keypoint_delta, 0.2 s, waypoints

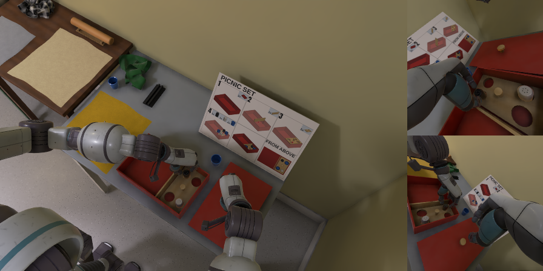R 91 1062 304, 1 100 8, -2 -8 100, 32, tips 21 32 153, 30 84 154, 5 84 155. L -54 1221 455, 2 100 -1, -97 2 -24, 16, tips 22 -33 153, 23 -83 155, 9 -56 79. Base. Camera 1287, 1 90 45, 100 -1 0

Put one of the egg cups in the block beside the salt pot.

R500500500500501495500500504t500500500i500500500m500499500 L511463505504500500495501498t500500500m500501505 B500500500
